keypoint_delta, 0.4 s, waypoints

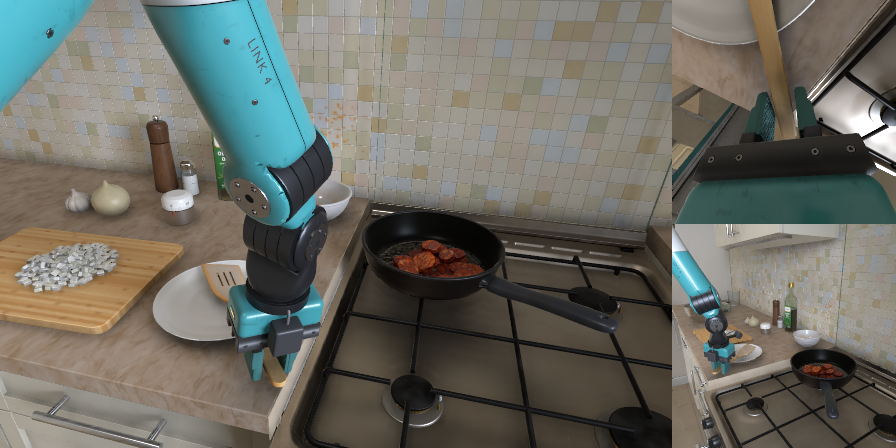R -77 387 403, -16 98 8, 90 11 43, 27. Camera 417, 1 45 89, 100 -1 0

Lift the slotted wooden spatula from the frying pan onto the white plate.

R500489500484498492516502507
